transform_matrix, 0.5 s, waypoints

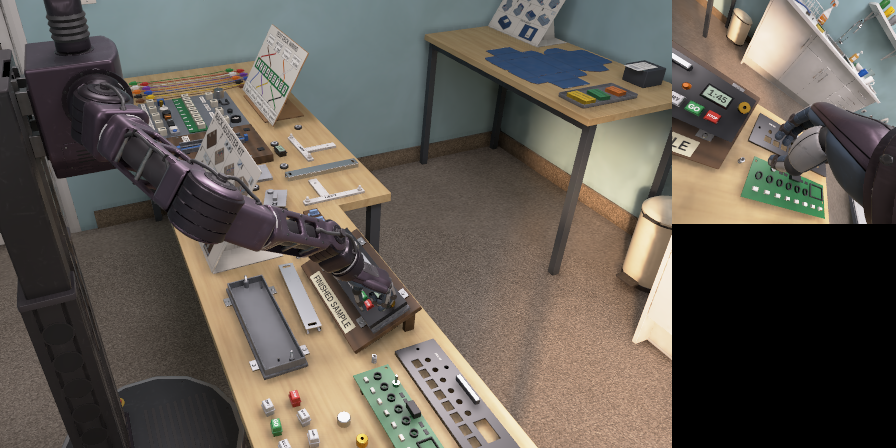R 479 -399 925, 0 0 -100, 98 -21 0, 21, tips 13 22 105, 20 56 106, 5 56 105, -8 34 55, -17 33 50. Base. Camera 67 -1190 1707, 33 77 -55, 92 -39 0
matrix: 0.206 0.978 -0.004 0.479 0.978 -0.206 0.000 -0.399 -0.001 -0.004 -1.000 0.925; gripper: 0.021; thumb: 0.013 0.022 0.105; index: 0.020 0.056 0.106; middle: 0.005 0.056 0.105; ring: -0.008 0.034 0.055; little: -0.017 0.033 0.050
base: 0.000 0.000 0.000

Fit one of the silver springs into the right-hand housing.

matrix: 0.268 0.963 -0.004 0.492 0.963 -0.268 0.001 -0.420 0.000 -0.004 -1.000 0.844; thumb: 0.013 0.023 0.105; middle: 0.005 0.056 0.106
